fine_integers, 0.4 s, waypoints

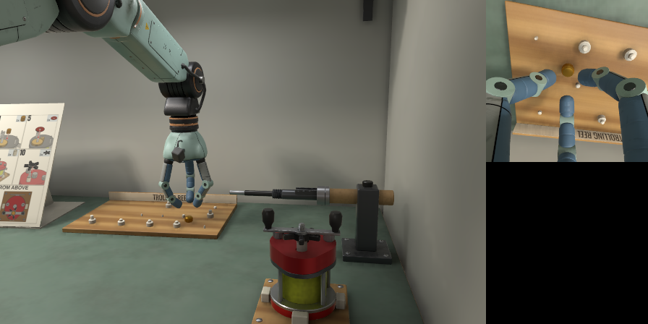R 645 131 60, 1 0 -100, 4 100 0, 29, tips 0 -22 146, 19 11 147, -20 11 147. Base. Camera -31 -373 309, 86 47 -20, 47 -88 -3
64527,13077,6013,615,31358,45,2865,0,-2216,14611,1946,1101,14653,-1954,1108,14650,0,0,0

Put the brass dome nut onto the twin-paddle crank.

64448,13243,2186,847,31332,59,2834,0,-2177,14611,1882,1071,14655,-1965,1108,14646,3,0,0
